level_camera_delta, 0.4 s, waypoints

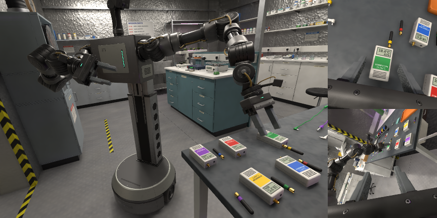R -205 81 601, 94 27 -19, -33 72 -61, 51. L 343 281 486, 28 81 -51, -87 0 -49, 70. Camera 1223, -2 35 93, 100 7 0

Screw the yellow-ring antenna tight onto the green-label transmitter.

R500500500 L486446525500500500503
